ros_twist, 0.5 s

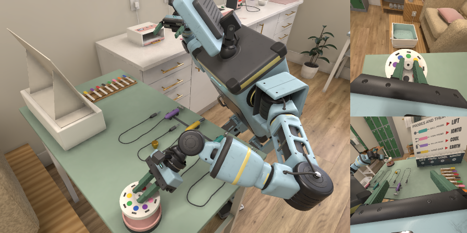R 303 -303 299, 73 62 -29, 64 -77 -5, 110. L 628 377 114, 78 10 -62, 13 -99 1, 23. Base. Camera 667 742 685, -28 -72 -63, -93 37 0

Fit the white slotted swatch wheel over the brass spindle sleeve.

right_twist: {linear: {x: 0.000, y: 0.000, z: 0.000}, angular: {x: 0.00, y: 0.00, z: 0.00}}
right_gripper: {position: 0.110}
left_twist: {linear: {x: 0.001, y: 0.001, z: -0.027}, angular: {x: 0.00, y: 0.00, z: 0.00}}
left_gripper: {position: 0.000}
cmd_vel: {linear: {x: 0.000, y: 0.000}, angular: {z: 0.000}}
